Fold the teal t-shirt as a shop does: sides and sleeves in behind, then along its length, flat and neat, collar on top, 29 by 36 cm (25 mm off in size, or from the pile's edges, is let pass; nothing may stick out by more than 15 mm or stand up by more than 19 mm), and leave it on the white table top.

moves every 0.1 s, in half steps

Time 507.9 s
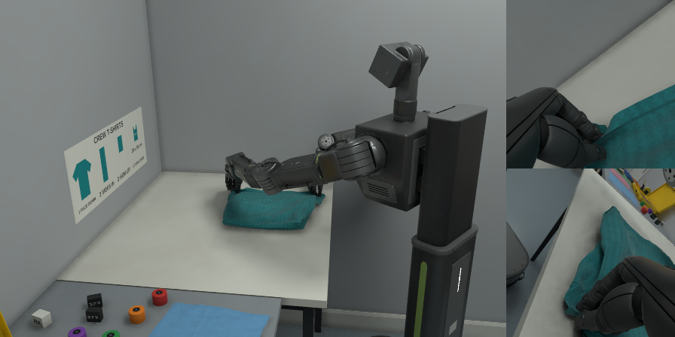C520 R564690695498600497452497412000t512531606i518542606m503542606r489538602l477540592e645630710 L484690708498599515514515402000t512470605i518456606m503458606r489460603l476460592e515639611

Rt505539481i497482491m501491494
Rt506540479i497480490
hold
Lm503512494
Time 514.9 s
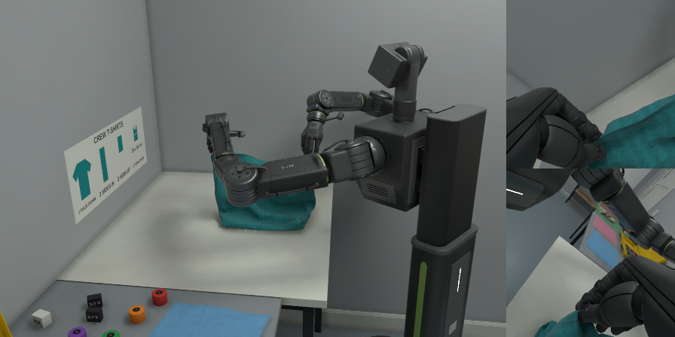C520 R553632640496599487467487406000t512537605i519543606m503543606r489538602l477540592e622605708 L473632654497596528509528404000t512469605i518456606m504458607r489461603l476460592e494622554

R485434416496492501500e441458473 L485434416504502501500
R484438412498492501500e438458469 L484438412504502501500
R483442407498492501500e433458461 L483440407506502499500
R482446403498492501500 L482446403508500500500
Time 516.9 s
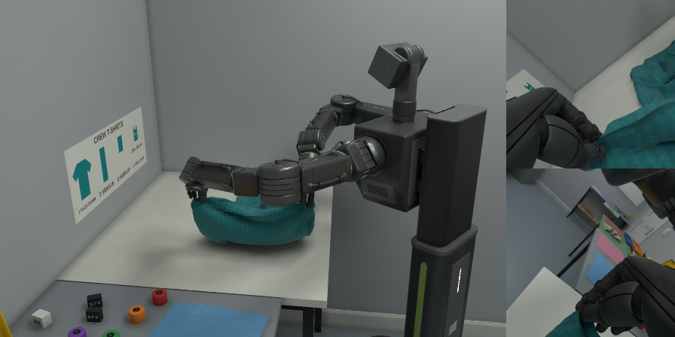C520 R541649580495598481476480405000t511538605i519543606m501543606r489538602l477540592e582602676 L462649594497595530508530405000t512469605i518456606m504457607r489461603l476460592e516604509

hold
hold
hold
L502498499
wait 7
L504498501
R501498502 L503498503 B500500501
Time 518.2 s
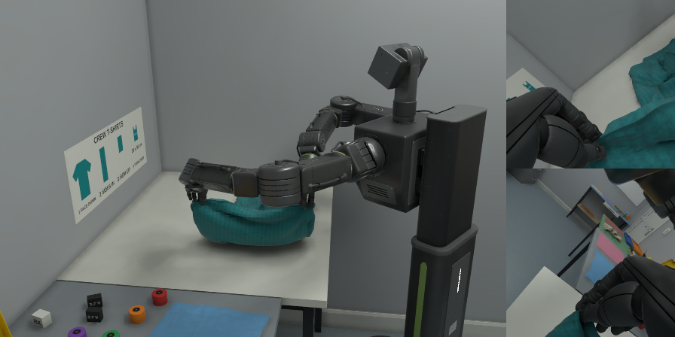C520 R541650579495598481475480405000t511538605i519543606m501543606r489538602l477540592e582603675 L461650593498595530508530405000t512469605i518456606m504457607r489461603l476460592e516604509

R503498505500502500500 L504498507 B500500502
R502498507 L503498511500502500500 B500500504
R502500507500504500500 L505498515500504500500 B500500506
R502500509 L504498519 B500500508
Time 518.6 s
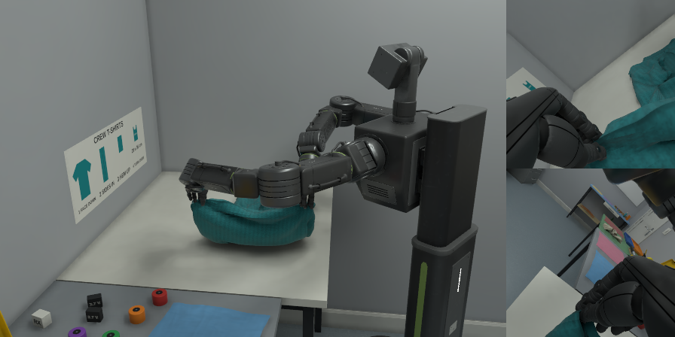C520 R541650579495598481476480405000t511538605i519543606m501543606r489538602l477540592e581603676 L461650593498595530509530405000t512469605i518456606m504457607r489461603l476460592e516605508

R502500511500504500500 L505498524500504502500 B500500509
R503498513500506500500 L505498530500506502500 B500500510
R503498515500506500500 L506498534500506500500 B500500512
R504498519500506500500 L505496538500506500500 B500500513
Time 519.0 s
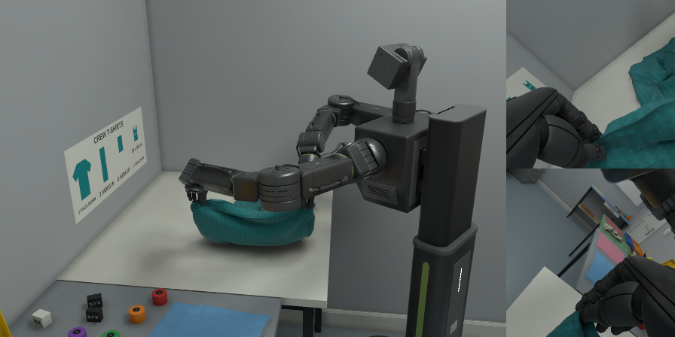C520 R541650579495598481476480405000t511538605i519543606m501543606r489538602l477540592e579602676 L461650592497596529509529405000t512469605i518456606m504457607r489461603l476460592e516607507

R501498521500508500500 L507498541500508500500 B500500515
R503498523500508500500 L506498545500508500500 B500500516
R503498523500510500500 L507498549500508500500 B500500517
R502500525500510500500 L506498553500510500500 B500500518
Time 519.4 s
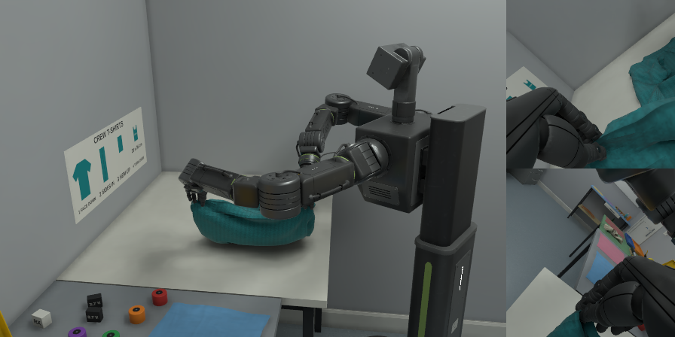C520 R541650578495598481476480405000t511538605i519543606m501543606r489538602l477540592e577601677 L461650592497596529509529405000t512469605i518456606m504457607r489461603l476460592e516610506

R502500527500510500500 L507498555500510502500 B500500519
R501500529500510500500 L506496559501510502500 B500500520
R501498531500510500500 L508498562501510502500 B500500521
R503498532500512500500 L507498563500512500500e467524543 B500500522
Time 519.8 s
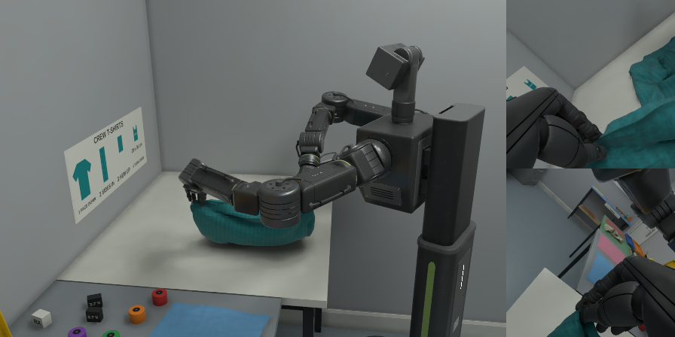C520 R541650578495598481476480405000t511538605i519543606m501543606r489538602l477540592e574600678 L461650591497596529510529405000t512469605i518456606m504457607r489461603l476460592e516615505

R500498533500512500500 L509496566500512500500 B500500523
R502498533500512500500 L508498568500512500500 B500500523
R502500535500512500500 L508498570500512500500 B500500523
R502500535500514500500 L507498572500512500500 B500500524
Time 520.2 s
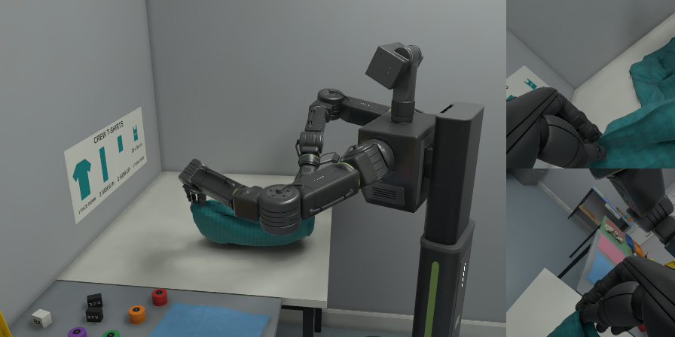C520 R541650578495598480477480405000t511538605i519543606m501543606r489538602l477540592e570597678 L461650591497596529510529405000t512469605i518456606m504457607r489461603l476460592e516619505

R502498535500514500500 L509496572500514500500 B500500525
R502498535500514500500 L509496572501514502500 B500500525
R502498535502512500500 L509496574501514502500 B500500524
R501500537502512500500 L509498574500512502500 B500500524
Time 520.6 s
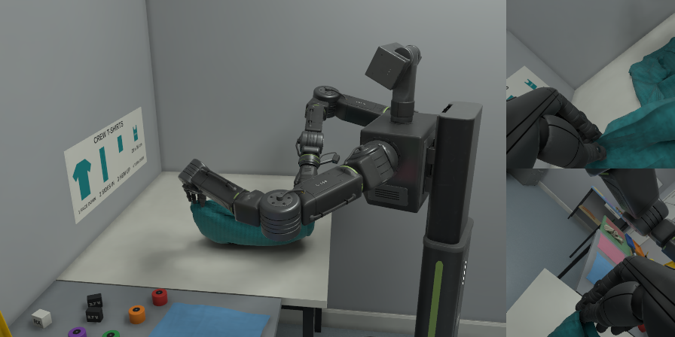C520 R541650578495598481477480405000t511538605i519543606m501543606r489538602l477540592e566595679 L461650591497596529510530405000t512469605i518456606m504457607r489461603l476460592e516622505

R502500535500512500500 L507498574500512500500 B500500524
R501500537500514500500 L509498572500512500500 B500500524
R502498535500514500500e521486526 L507498572500512500500 B500500524
R502498535500514500500e521486526 L508498570500512500500 B500500523
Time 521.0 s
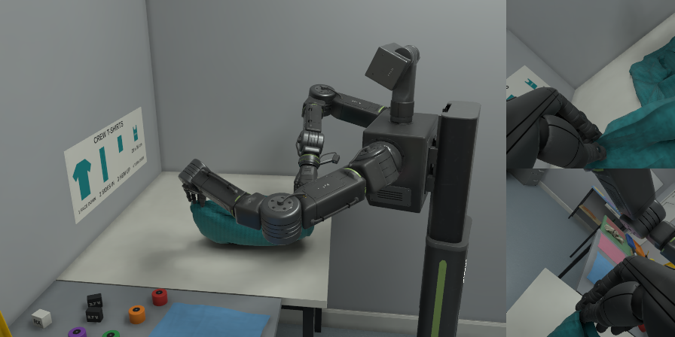C520 R541650578495598481477480405000t511538605i519543606m501543606r489538602l477540592e563593679 L461650591497596529510529405000t512469605i518456606m504457607r489461603l476460592e517625506

R502498533500512500500 L508498568500512500500 B500500523
R500500533500512500500 L508498568500512502500e473504553 B500500522
R501500531500512500500 L507496565501512502500e473500551 B500500521
R501500531500510500500 L507498563501512502500 B500500520
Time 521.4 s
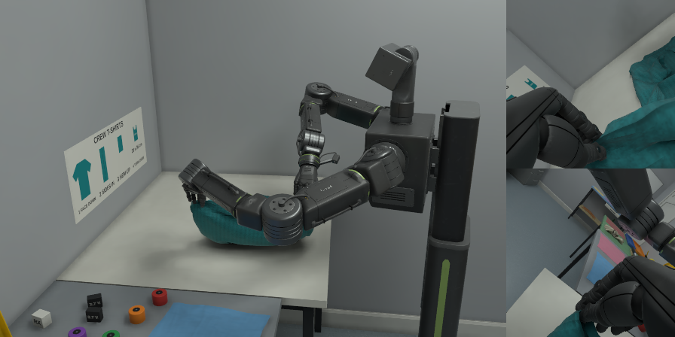C520 R541650578495598481476480405000t511538605i519543606m501543606r489538602l477540592e559592680 L461650591497596529510529405000t512469605i518456606m504457607r489461603l476460592e518626507

R503498530500510500500 L508498560500510500500 B500500519
R503498530500510500500 L507498557500510500500 B500500518
R502498527500510500500 L506498553500510500500 B500500518
R502500525500510500500 L506498551500510500500 B500500517
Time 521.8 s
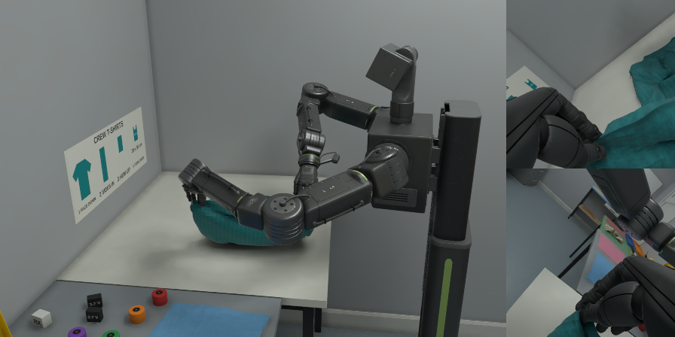C520 R541650578495598481477480405000t511538605i519543606m501543606r489538602l477540592e556592680 L461650591497596529510530405000t512469605i518456606m504457607r489461603l476460592e518626509

R503500523500508500500 L505498547500508500500 B500500515
R501500521500508500500 L506498543500506502500 B500500513
R502500519500506500500 L505498538500506502500 B500500512
R502498517500506500500 L506498534500506502500 B500500511
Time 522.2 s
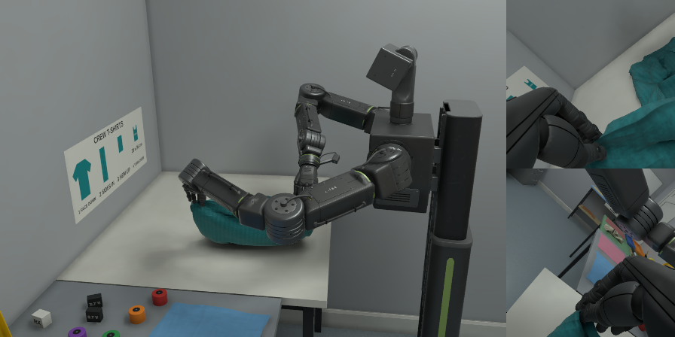C520 R541650578496598481476480405000t511538605i519543606m501543606r489538602l477540592e554593681 L461650591497596529510529405000t512469605i518456606m504457607r489461603l476460592e519627510

R503498515 L505496530500506500500 B500500509
R503498513500504502500 L504498526 B500500507
R502500511500504502500 L505498522500504500500 B500500506
R502500509 L504498517 B500500505
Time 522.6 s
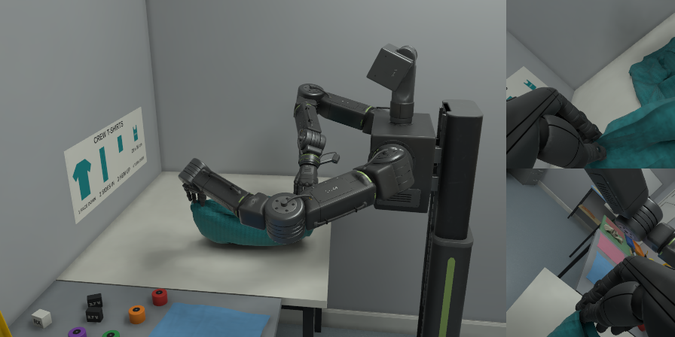C520 R541650578495598480476480405000t511538605i519543606m501543606r489538602l477540592e553593681 L461650592497596529509529405000t512469605i518456606m504457607r489461603l476460592e519627511

R503500505500502500500 L503498511
hold
L503498505
hold
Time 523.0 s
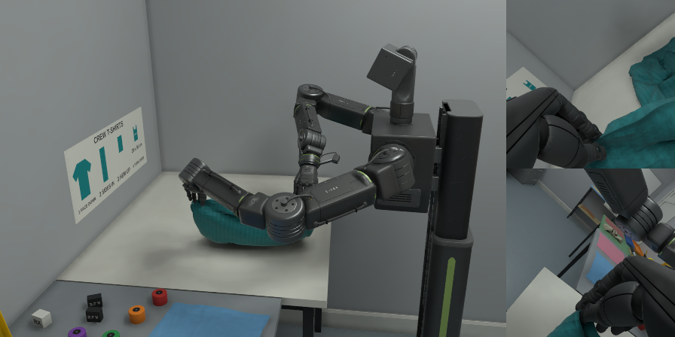C520 R541650579495598481476480405000t511538605i519543606m501543606r489538602l477540592e553594682 L461650592497596529509529405000t512469605i518456606m504457607r489461603l476460592e519627512

hold
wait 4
R501504494 L501504494
R499512487 L499510487498500500500
R497522477 L497520477496500499500
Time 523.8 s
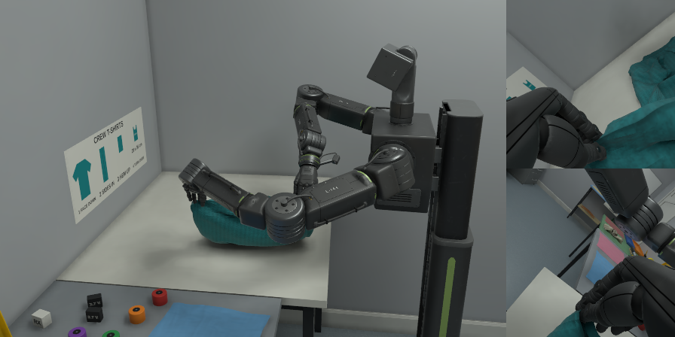C520 R541651578495598481476480405000t511538605i519543606m501543606r489538602l477540592e552594681 L461651592497596529509529405000t512469605i518456606m504457607r489461603l476460592e519627512

R496530466 L495530468494498501500
R492538457 L494538457494498501500
R492546449 L491546451492498500500
R491550444 L489550444492498500500
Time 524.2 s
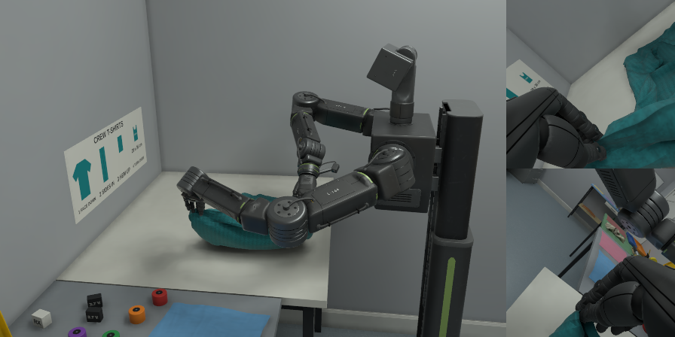C520 R540656572495598481476480405000t511538605i519543606m501543606r489538602l477540592e548600675 L460656586497597526510526404000t512469605i518456606m504457607r489461603l476460592e521629509

R491552442 L489552444490498500500
R489554442 L489552442490498498500
R489554442 L491552444490498498500
R491554442 L491552444490498500500
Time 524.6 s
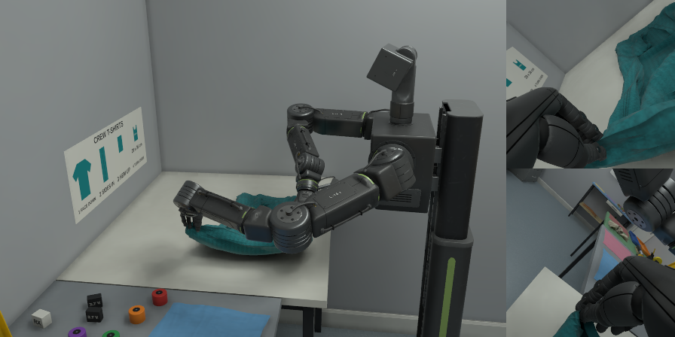C520 R538665562495598481476480405000t511538605i519543606m501543606r489538602l477540592e543609665 L458665576498598521511521403000t512469605i518456606m504457607r489461603l476460592e523631507

R491554442500502502500 L491554444490500500500
R491554442e486544439 L489552444490500500500
R491554442e490548440 L491554444492500500500
R491554444e496562441 L491554444492500500500
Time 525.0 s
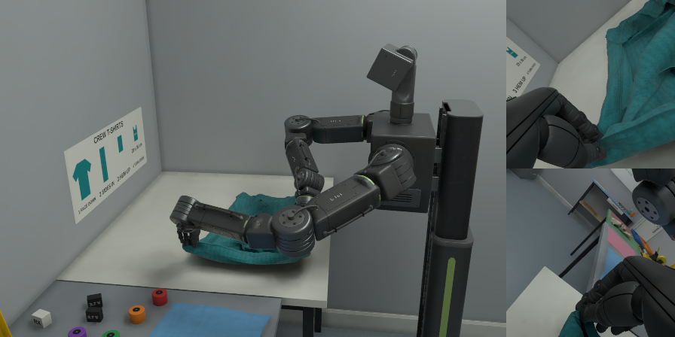C520 R536674553495598481475480405000t511539605i519543606m501543606r489538602l477540592e541617656 L456674567498599516511517402000t512470605i518456606m504458607r489461603l476460592e524633505

R491552444e504584450 L491552444492500500500
R492548449e509586455 L492548449490500500500
R492542455e513580462 L492542455
R496534464e514564468 L494532464494500501500
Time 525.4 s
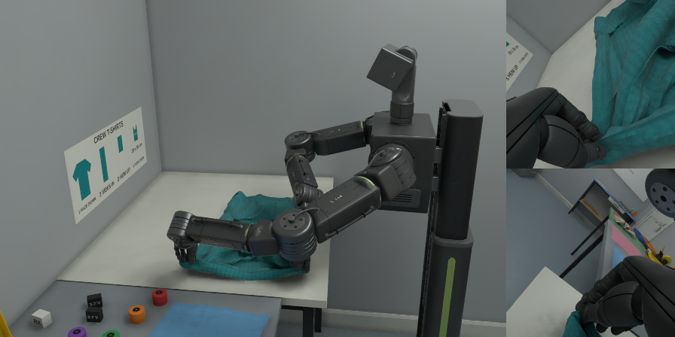C520 R535682544495598481475480405000t511539605i519543606m501543606r489538602l477540592e542629648 L455682558499599512511512401000t512469605i518456606m504457607r489461603l476460592e525635505

R496526474e512550476 L498524475494500501500
R500516484e509532488 L499514485
hold
hold
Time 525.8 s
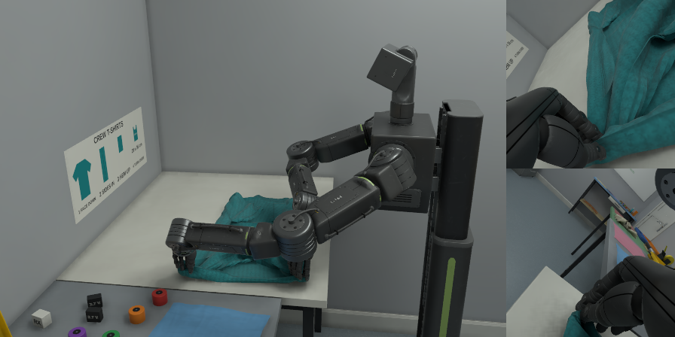C520 R534686540495598481475480405000t511539605i519543606m501543606r489538602l477540592e544635645 L454686555499600510511510401000t512469605i518456606m504457607r489461603l476460592e525635506

hold
R502498500 L504498501500500500500
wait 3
Lt505465481
Rt505522489i498489495m503496497r499507502l497506501 Lt503475489i499512495m499505496r499495501l498494502
Rt502496499i499509500m501512500r499521503l496517502 Lt501500499i500491501m499485501r498481501l497481502
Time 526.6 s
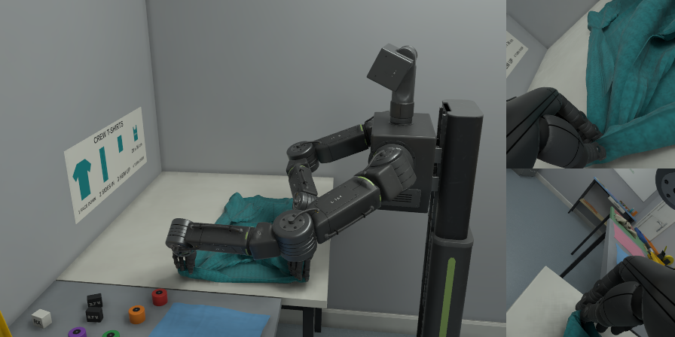C520 R534686540495598481475480405000t511538605i519543606m501543606r489539602l477541592e544636645 L454686555499600510511510401000t512469605i518456606m504457607r489460603l476459592e525635506

Rt502477501i499522501m501525500r500530501l499528501 Lt501520500i500478500m499474499r498470500l500471500
Rt502471501i500526500m501521500r501523499l502526499 Lt501526500i499477500r501474499
Rt502469499i498521498m501514499r502511498 Lt500524500i499483499m501487498r501486498l502485498
Rt500484499i499511498m501508499r501507498 Lt500511499i499490498m501493498r502494499l502493499
